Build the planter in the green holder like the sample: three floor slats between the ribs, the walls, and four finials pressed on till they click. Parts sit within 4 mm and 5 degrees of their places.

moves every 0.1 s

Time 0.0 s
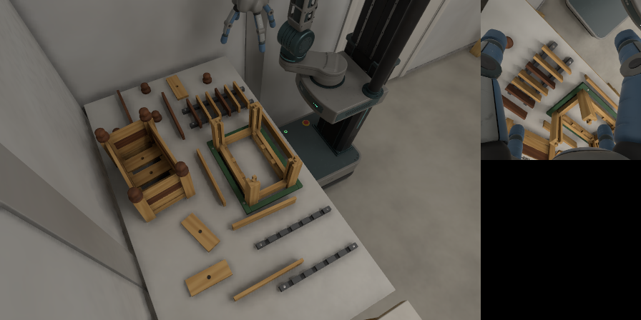C560 R507669475500600500546500411160t500407658i593500658m500593658r407500658e558637513

hold
R500497500
R500491500e500491500
R500483500e500482500
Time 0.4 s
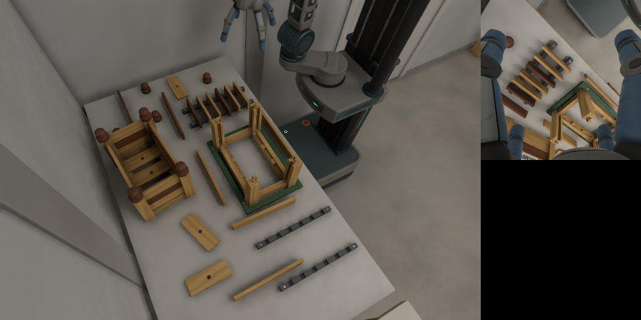C560 R507666475500600500546500411160t500407658i593500658m500593658r407500658e558636513

R500476500e499478499
R500474500e498479498
R500477500e499479499
R500479500e500479500
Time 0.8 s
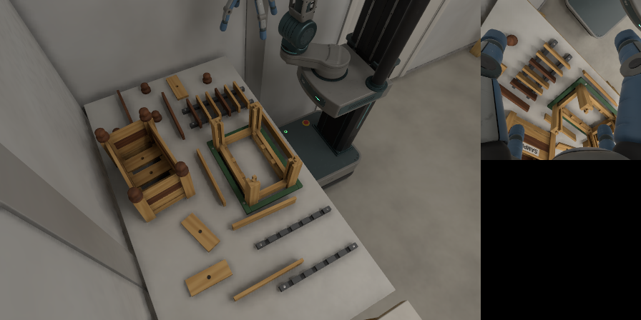C560 R507656475500600500546500411160t500407658i593500658m500593658r407500658e557627513

R500481500e501479501
R500485500e502479503
Re502487502
hold
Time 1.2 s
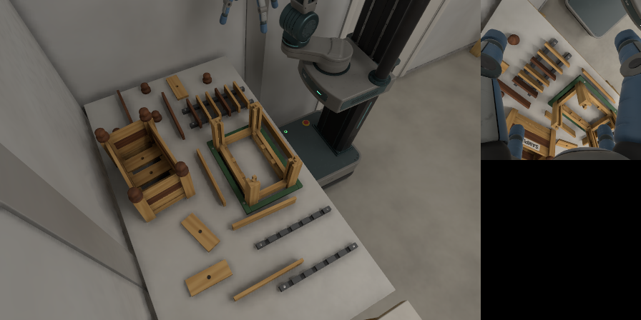C560 R507651475500600500546500411160t500407658i593500658m500593658r407500658e558619514

hold
hold
hold
R505500507500506500500
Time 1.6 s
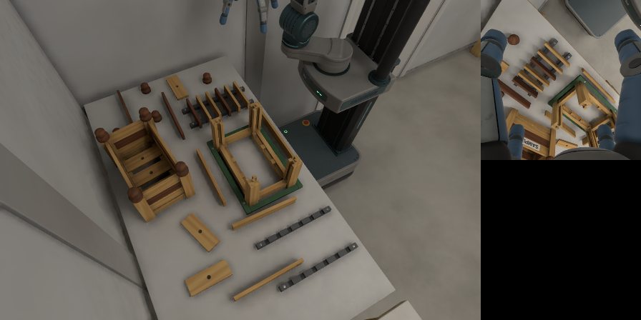C560 R507651475500600500545500411160t500407658i593500658m500593658r407500658e558619513

R511503516500513500500
R518515527500520500500
R523528534500526500500
R526537538500530500500
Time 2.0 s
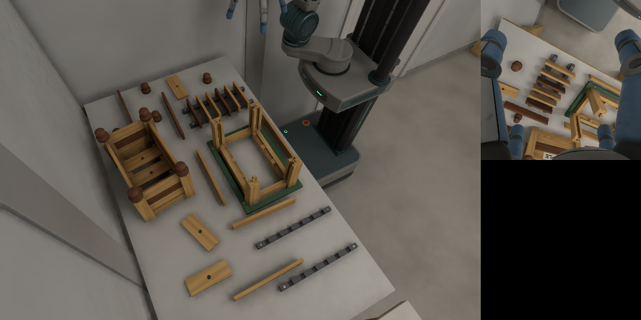C560 R515660487500600500514500401160t500407658i593500658m500593658r407500658e568621522

R526542538500531500500
R524544535500528500500
R521542530500524499500
R515534521500517499500
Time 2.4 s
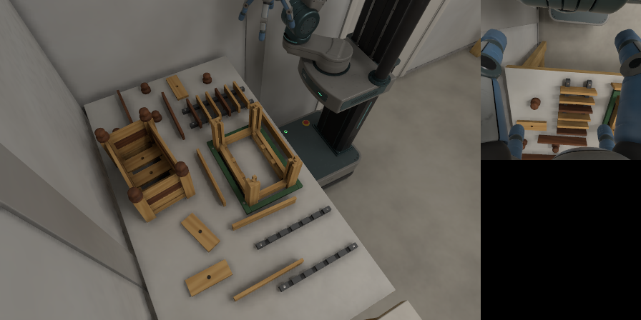C560 R523676500500600500478500402160t500407658i593500658m500593658r407500658e586627532

R508525512500509500500
R503513505501504500500
R501504502
hold
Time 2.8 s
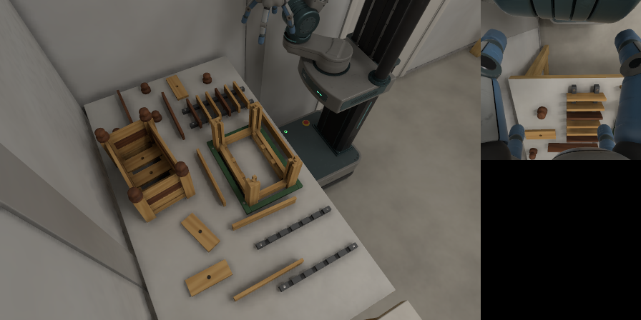C560 R525683504500600500469500405160t500407658i593500658m500593658r407500658e590630533

hold
hold
B500500502
B501500509
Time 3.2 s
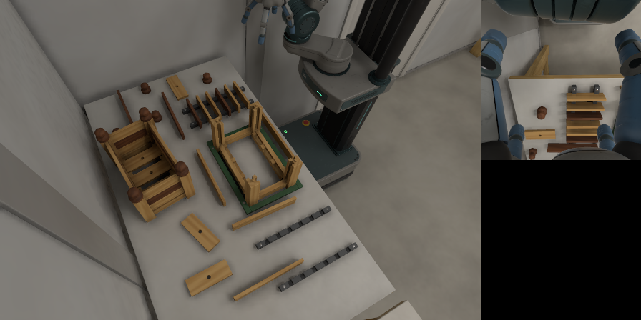C560 R525683503500600500470500405160t500407658i593500658m500593658r407500658e590629532

B502500519
R500500499 B503500529
Re498499505 B504500538
B505500546
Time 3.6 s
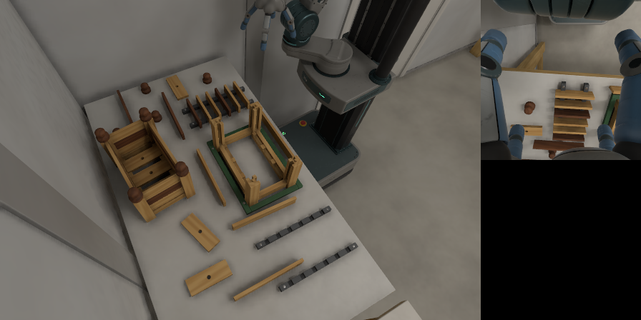C560 R525683494500600500479500402160t500407658i593500658m500593658r407500658e587629531

R500500500 B505500553
B506500560
R500500499500499500500 B507500566
B507501571
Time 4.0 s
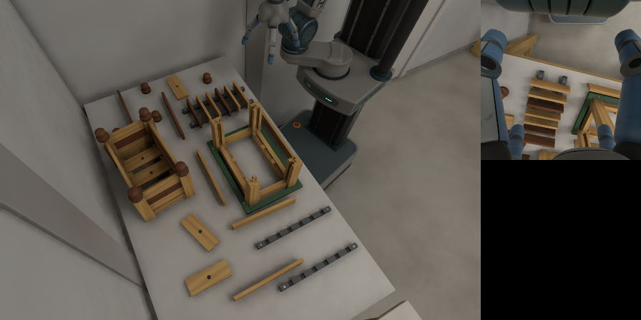C560 R527683477500600500499500400160t500407658i593500658m500593658r407500658e581629526

B508501575
B508501577
B508501578
B508501579
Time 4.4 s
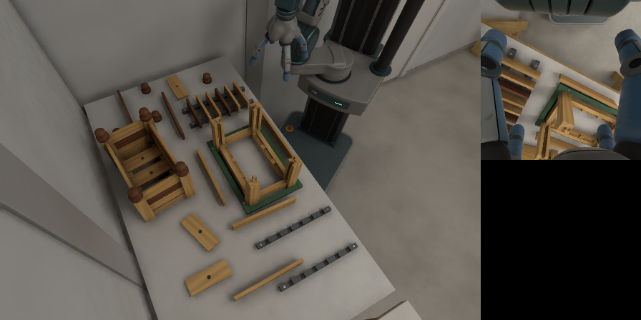C560 R534683456500600500523500403160t500407658i593500658m500593658r407500658e574629516

B508501578
B508501575
B508501572
B507501568
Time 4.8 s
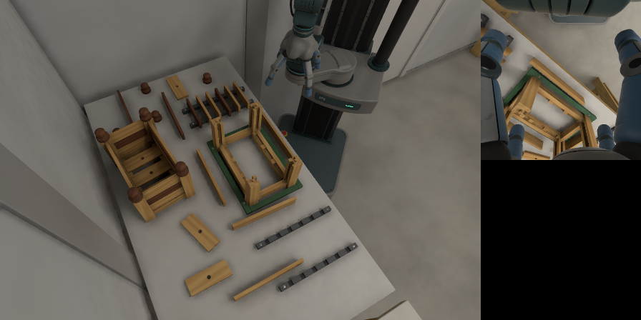C560 R545683438500600500545500411160t500407658i593500658m500593658r407500658e571629506

B506501562
B505500555
B505500548
B504500541
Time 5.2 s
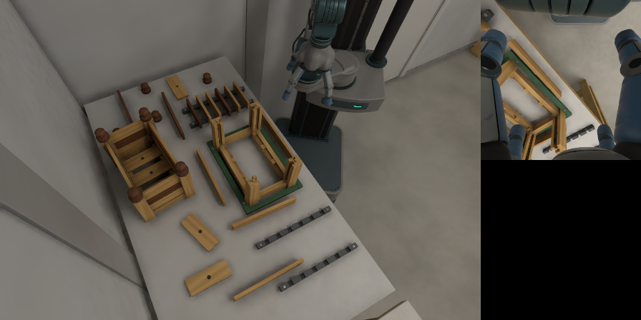C560 R556683428500600500559500419160t500407658i593500658m500593658r407500658e570629498

R500500500 B503500532
B502500522
B502500513
R499500500
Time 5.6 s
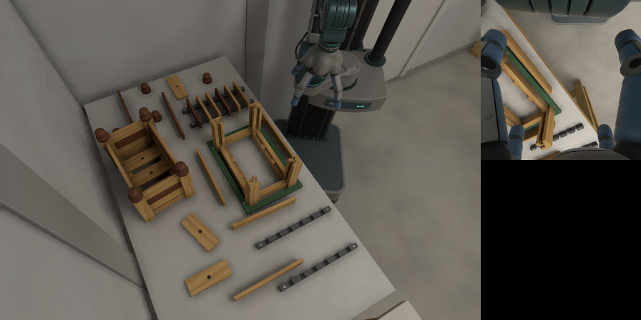C560 R560683424500600500564500423160t500407658i593500658m500593658r407500658e569629495

hold
hold
hold
hold
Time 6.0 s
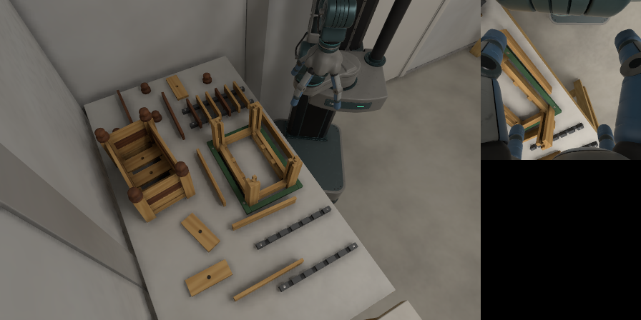C560 R560683424500600500564500423160t500407658i593500658m500593658r407500658e569629495

B502500500
B509500499
B521500498
B533500495
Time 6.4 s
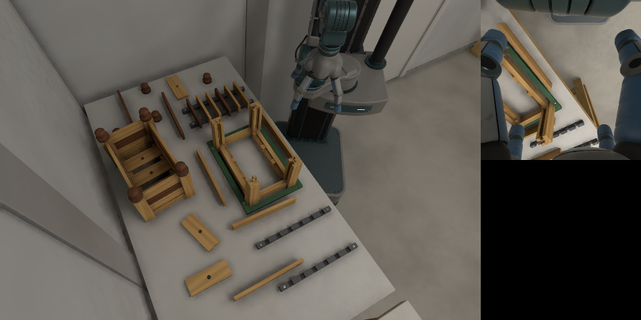C560 R559682418500600500564500423160t500407658i593500658m500593658r407500658e569629490

B544500493
B553500492
B558499492
B560499492
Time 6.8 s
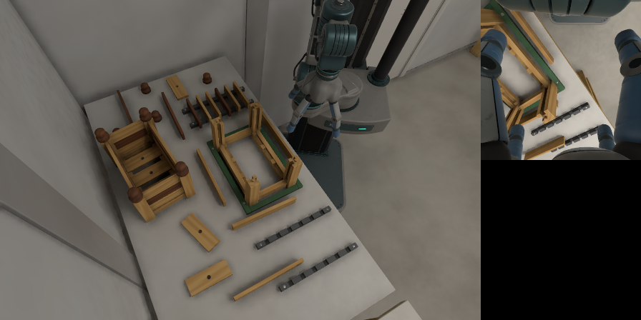C560 R555683398500600500562500422160t500407658i593500658m500593658r407500658e567629468

B560499493
B556500494
B549500495
B540500495
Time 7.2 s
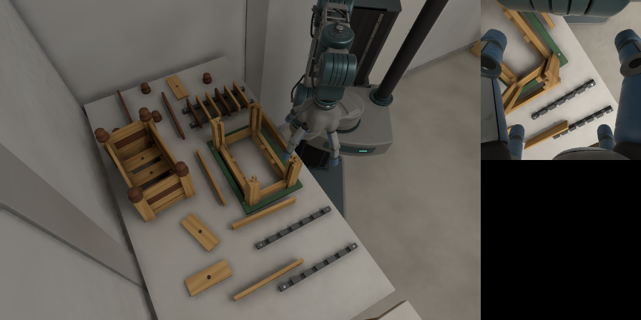C560 R551683374500600500561500420160t500407658i593500658m500593658r407500658e563629444

B529500496
B516500498
hold
hold
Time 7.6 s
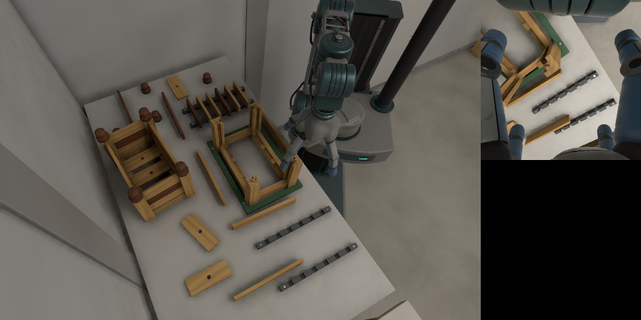C560 R549683367500600500560500420160t500407658i593500658m500593658r407500658e562629436

hold
hold
hold
hold
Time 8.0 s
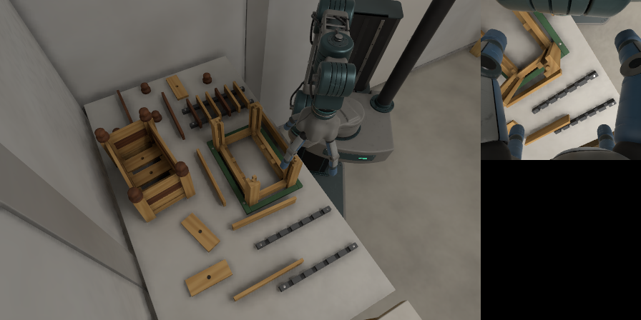C560 R549683367500600500560500420160t500407658i593500658m500593658r407500658e562629437

Ri502500499r498500499
Ri509500496r491500496
Ri515500492r485500492
Ri521500488r479500488
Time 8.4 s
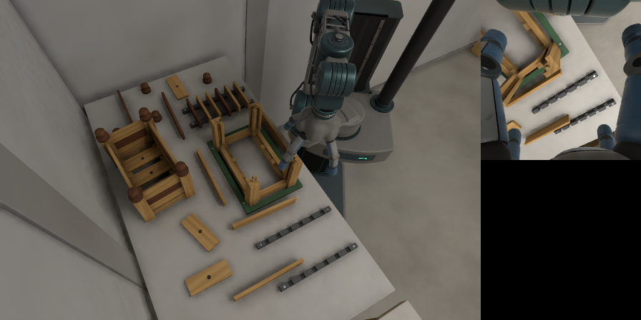C560 R549683367500600500560500420160t500407658i600500654m500593658r400500654e562629437

Ri517500489r483500489
Ri514500490r486500490
Ri511500491r489500491
hold
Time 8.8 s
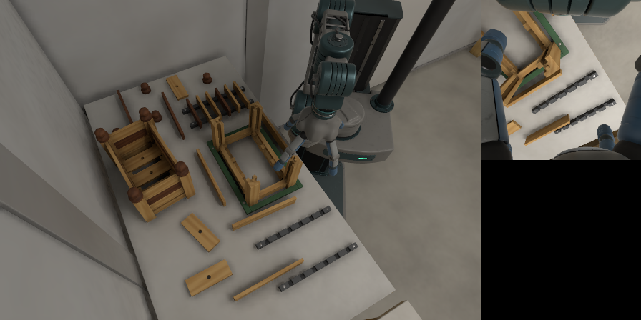C560 R549683367500600500560500420160t500407658i621500641m500593658r379500641e562629437

hold
R493494497500504500500t500511500m500490500
R485489493500508500500t500512500m500488500
R478492489500511500500t500511500m500489500
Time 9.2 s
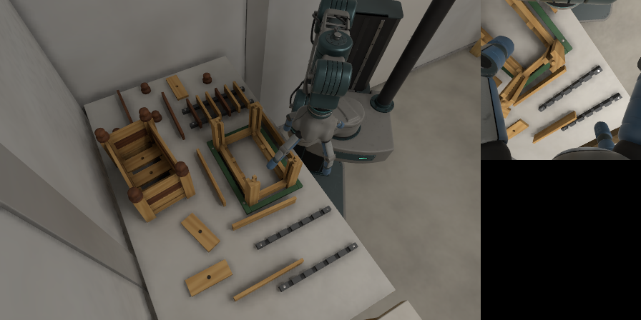C560 R545680365500600500554500416147t500417658i624500638m500584658r377500638e562627434

R474497486500513500500t500510499m500490499e511490474
R472499485500515500500t500511500m500489500e521492466
R476499487500513500500t500511500m500489500e530496460
R484499491499509501500t500512500m500489500e538500458
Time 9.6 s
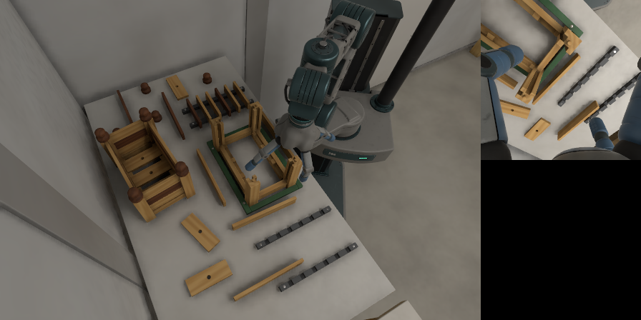C560 R534680358500600501537500407122t500430658i624500638m500572658r376500638e569624421

R489499493499507501500t500511500m500489500e535501463
R490499495500506500500t500511500m500489500e524500472
R490499496500506500500t500512500m500489500e511497481
R490498496500506501500t500505500m500489500e501497488
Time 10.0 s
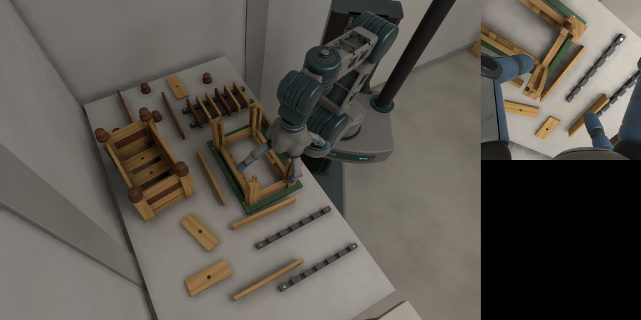C560 R529681356500600500528500404095t500445658i624500638m500559658r376500638e579623408

R489499496500506501500t500505500m500495500e495497492
R489501494500506501500m500495500e493497492
R489503493500506501500t500504499m500495499
R482505490500509500500t500501500m500498500
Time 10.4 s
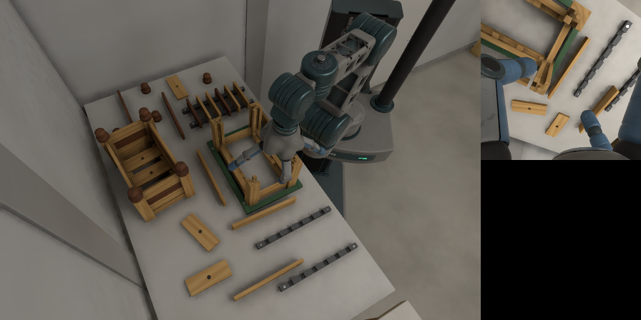C560 R524681353500600500519500402085t500448657i624500638m500552657r376500638e576622404

R466510482500518500500m500499500
R452516475500525500500
R447520473500527501500
R448523474500527501500
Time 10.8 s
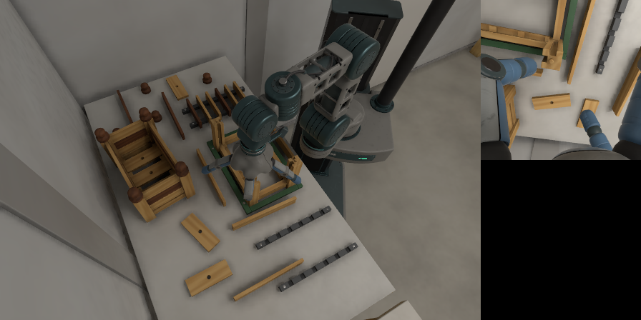C560 R505688343501600501484501401086t500448658i624500638m500552658r376500638e562619390

R450526474499526501500
R451530474499526501500
R453534476499525501500
R456538477499522502500
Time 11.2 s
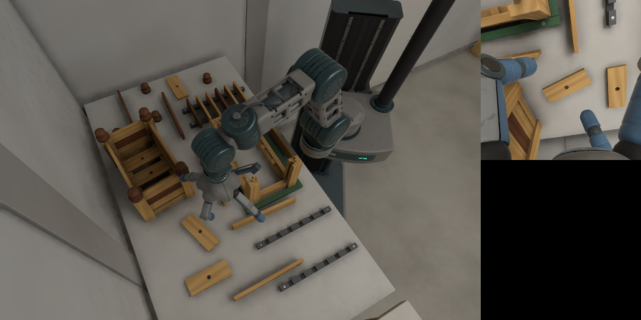C560 R485702332501600501449502414086t500448658i624500638m500552658r376500638e543625376

R461543479499520502500
R468548482499517501500
R477550487499512501500
R485546492499507501500
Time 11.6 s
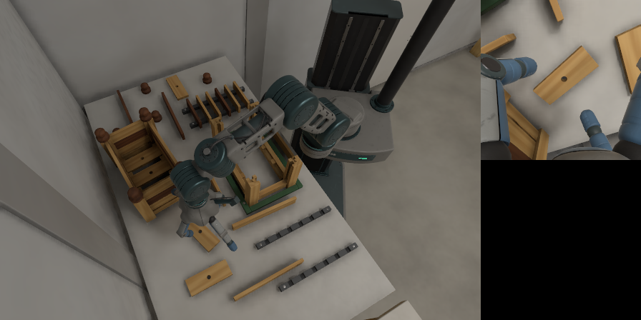C560 R472722326501600501431501428086t500448658i624500638m500552658r376500638e529635366

R494536497
R499523499500501501500
R501510500
hold
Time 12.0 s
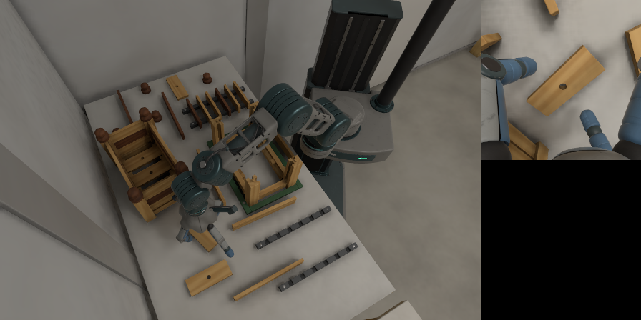C560 R471730325501600501430501429086t500448658i624500638m500552658r376500638e526639364

hold
hold
hold
R500507501
R500515502
